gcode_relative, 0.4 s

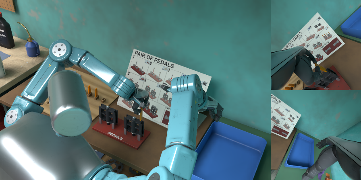R 422 -340 361, 0 0 -100, 97 -26 0, 96, tips 15 -12 123, 21 106 124, 4 106 125. L 506 -18 176, 4 1 -100, -98 -17 -4, 4, tips 18 -32 106, 19 -59 108, 7 -44 65. Base. Camera -293 -671 1067, 61 52 -60, 66 -75 1

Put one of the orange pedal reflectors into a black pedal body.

T2 G91 G1 X-1.7 Y-4.5 Z-1.2 A0.0 B0.0 C-0.5 S0.0
